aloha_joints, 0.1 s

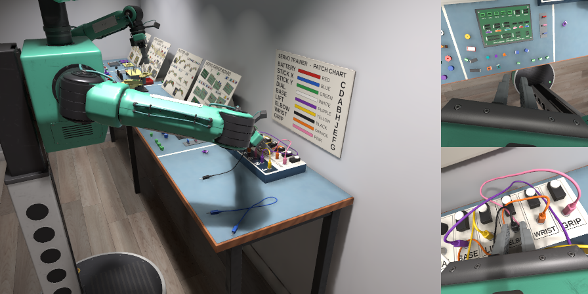R joints 77 31 -101 92 -150 65 -90, 736 -155 59, 70 -10 -71, -15 -99 -1, 19. L joints 120 88 -96 126 -70 95 -157, 411 396 343, 13 -21 -97, -33 -93 16, 19. Torso joints 694. Base. Camera 26 -1152 669, 40 80 -44, 90 -44 0
[2.103, 1.534, -1.669, 2.193, -1.222, 1.665, -2.744, 0.17, 1.346, 0.546, -1.762, 1.603, -2.614, 1.140, -1.564, 0.17, 0.694, 0.000, 0.000, 0.000]

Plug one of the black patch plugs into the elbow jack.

[2.103, 1.534, -1.669, 2.194, -1.222, 1.665, -2.744, 0.17, 1.348, 0.550, -1.761, 1.610, -2.611, 1.143, -1.564, 0.23, 0.694, 0.000, 0.000, 0.000]
